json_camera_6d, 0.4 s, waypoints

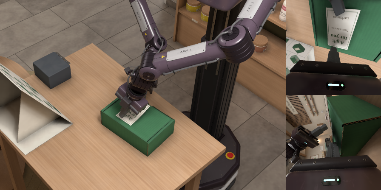R -5 21 1775, -19 80 -57, 9 59 80, 0. L -74 69 1702, -36 60 72, 71 67 -20, 0. Base. Camera 1385, 3 -70 -72
{"right": {"position": [-0.005, 0.021, 1.775], "rotation": [-0.978, -0.097, 0.185, 0.094, 0.589, 0.802], "gripper": 0.000}, "left": {"position": [-0.074, 0.069, 1.702], "rotation": [0.600, -0.440, 0.668, 0.714, 0.671, -0.200], "gripper": 0.000}, "base": [0.000, 0.000, 0.000]}

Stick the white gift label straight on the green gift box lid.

{"right": {"position": [-0.004, 0.022, 1.775], "rotation": [-0.979, -0.099, 0.178, 0.086, 0.590, 0.803], "gripper": 0.000}, "left": {"position": [-0.073, 0.084, 1.717], "rotation": [0.599, -0.435, 0.672, 0.709, 0.678, -0.193], "gripper": 0.000}, "base": [0.000, 0.000, 0.000]}
